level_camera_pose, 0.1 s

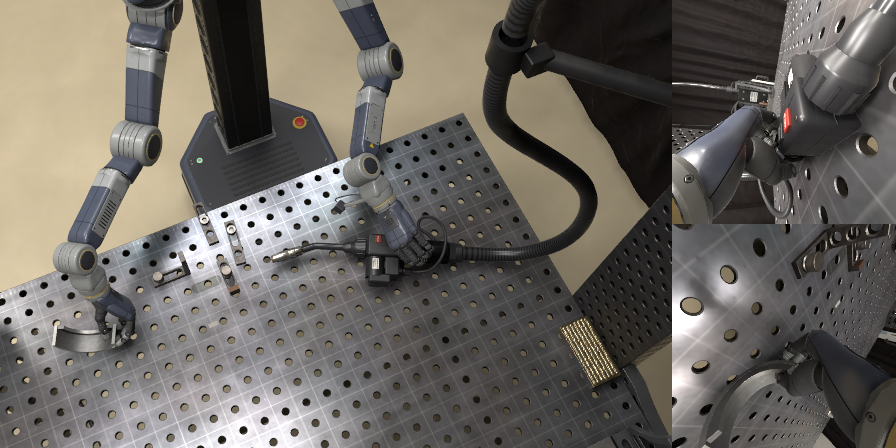R -461 1785 516, -27 71 -65, 85 50 19, 1, tips 16 42 122, 23 58 126, 5 58 125, -12 56 122, -28 56 110. L 237 1784 733, 66 74 -11, -9 23 97, 49, tips 15 -16 124, 21 -80 125, 4 -81 125, -13 -75 122, -28 -74 110. Camera 2668, 2 91 41, 100 -3 0
R385946379473571435585550519001t500500500i500500500m500500500r500500500l500500500 L559946433566574489491523597049t500500500i500500500m500500500r500500500l500500500

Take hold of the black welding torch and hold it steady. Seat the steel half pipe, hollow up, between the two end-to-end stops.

R386946384476571434584550523000t502526486i498479490m500490495r501496498l500498500 L559946433566575489490523597034t503470492i500520496m500513497r500503500
